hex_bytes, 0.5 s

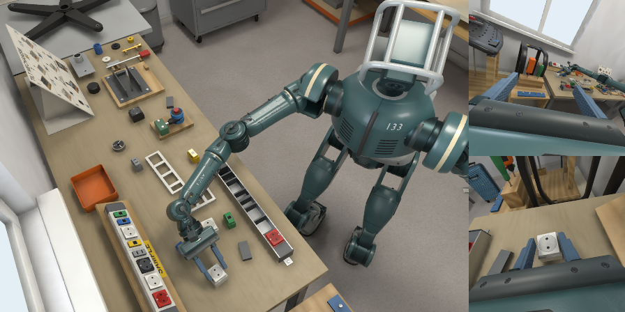R -76 1085 430, 51 54 -66, -79 0 -62, 46. L 631 857 349, -98 7 -20, -21 -15 97, 110. Base. Camera 1893, -2 78 62, 100 2 0

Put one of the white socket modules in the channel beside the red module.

8217E47E57FA80680BB5B800800800800800800000800800800
